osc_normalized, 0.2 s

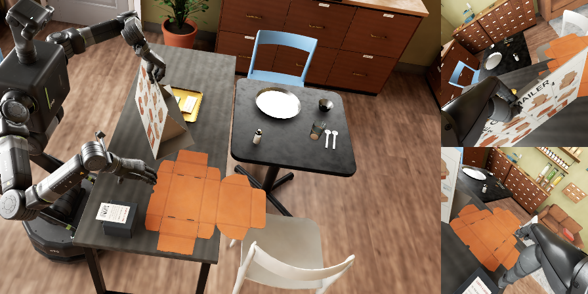R 493 -324 287, 8 12 -99, 94 33 11, 96, tips 15 -12 123, 21 106 124, 4 106 125, -13 107 122, -28 104 102. L 448 163 337, -6 -18 -98, -94 -32 12, 0, tips 16 -37 124, 21 -51 126, 4 -49 125, -12 -47 122, -28 -51 109. Base. Camera 738 -1106 1385, 2 67 -74, 99 11 13

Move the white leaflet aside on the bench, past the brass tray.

[0.000, 0.000, 0.000, 0.000, 0.000, 0.000, -1.00, 0.000, 0.000, 0.000, 0.000, 0.000, 0.000, 0.000, 0.000, 0.000, 0.000, 0.000, 0.000, 0.000, 0.000, 0.000, 0.013, 0.296, 0.002, 0.003, 0.010, 0.174, 1.00, 0.000, 0.000, 0.000, 0.000, 0.000, 0.000, 0.000, 0.000, 0.000, 0.000, 0.000, 0.000, 0.000, 0.000, 0.000, 0.000, 0.000, 0.000]
